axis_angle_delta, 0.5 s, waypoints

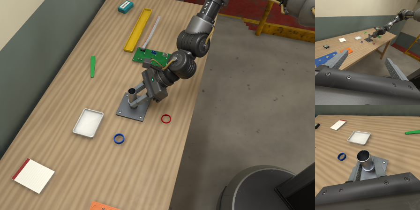R 484 -562 51, 78 -18 -60, -23 -97 0, 34. L 545 96 318, -5 -95 -32, -99 8 -9, 110. Camera 671 -71 792, -28 -48 -83, -88 48 1

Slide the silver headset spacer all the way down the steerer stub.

right position: -0.1 0.1 -2.7; rotation: 0.47 0.23 -0.85 0.1; gripper: 2.4
left position: 0.0 0.0 0.0
